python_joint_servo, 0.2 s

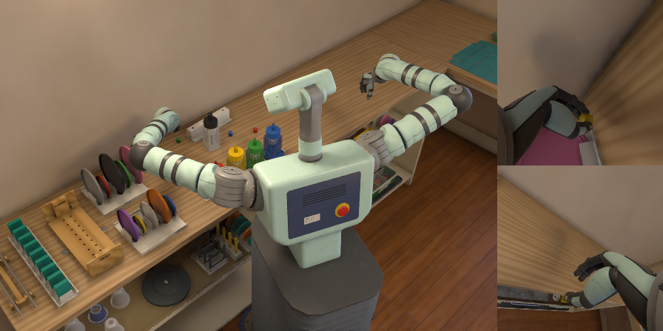R joints 70 114 -61 113 104 -57 50, 484 -458 202, 1 0 -100, 99 -13 1, 30, tips 13 18 104, 20 61 105, 6 61 105. L joints 83 64 -80 80 82 -102 103, 612 409 58, -24 31 -92, -79 -61 0, 10, tips 13 -27 104, 20 -50 105, 5 -51 105. Torso joints 188. Base. Camera -902 561 1361, 68 -26 -68, -36 -93 0
right.servo_j([1.217, 1.995, -1.056, 1.964, 1.812, -1.000, 0.870])
right.gripper.move(0.030)
right.move_thumb(0.013, 0.018, 0.104)
right.move_index(0.020, 0.061, 0.105)
right.move_middle(0.006, 0.061, 0.105)
left.servo_j([1.443, 1.112, -1.399, 1.389, 1.425, -1.774, 1.798])
left.gripper.move(0.010)
left.move_thumb(0.013, -0.027, 0.104)
left.move_index(0.020, -0.050, 0.105)
left.move_middle(0.005, -0.051, 0.105)
torso.move(0.188)
base.move(0.000, 0.000, 0.000)

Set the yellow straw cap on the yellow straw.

right.servo_j([1.223, 2.000, -1.051, 1.964, 1.822, -1.007, 0.867])
right.move_middle(0.006, 0.062, 0.105)
left.servo_j([1.522, 1.174, -1.436, 1.606, 1.511, -1.879, 1.910])
left.gripper.move(0.000)
left.move_thumb(0.015, -0.042, 0.099)
left.move_index(0.018, -0.042, 0.102)
left.move_middle(0.005, -0.044, 0.102)
torso.move(0.185)
